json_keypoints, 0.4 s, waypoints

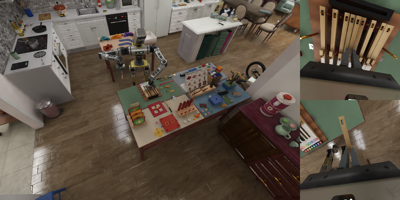R 350 -270 282, 0 0 -100, 0 -100 0, 8. L 512 96 59, 1 0 -100, 26 -97 0, 9. Base. Camera 1677 -149 1407, -59 12 -80, 17 99 3
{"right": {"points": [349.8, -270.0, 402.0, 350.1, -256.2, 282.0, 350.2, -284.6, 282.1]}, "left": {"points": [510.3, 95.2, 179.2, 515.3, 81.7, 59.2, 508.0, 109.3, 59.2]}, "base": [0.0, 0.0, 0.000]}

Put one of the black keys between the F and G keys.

{"right": {"points": [349.2, -270.4, 402.1, 349.7, -260.6, 282.1, 349.7, -280.6, 282.1]}, "left": {"points": [510.6, 95.4, 174.0, 514.4, 86.0, 54.0, 509.2, 105.3, 54.0]}, "base": [-0.4, -0.1, -0.001]}
